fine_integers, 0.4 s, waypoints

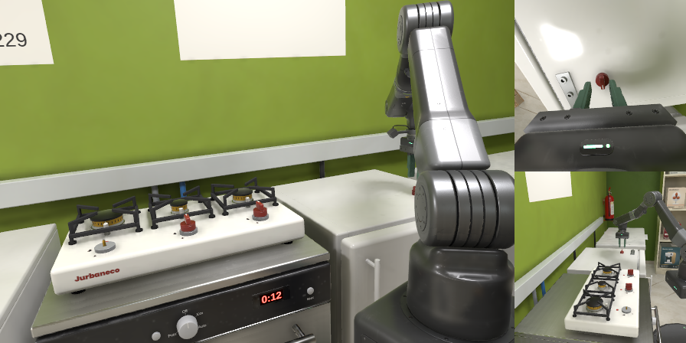R 420 -508 922, 0 1 -100, 93 -37 0, 33. Base. Camera -159 528 1215, 80 -56 -23, -58 -81 -7
41993,-50765,92226,-25973,-17605,-54,3295,0,0,0

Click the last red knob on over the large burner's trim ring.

41912,-52243,90988,-26088,-17559,-42,3295,6,-1,0
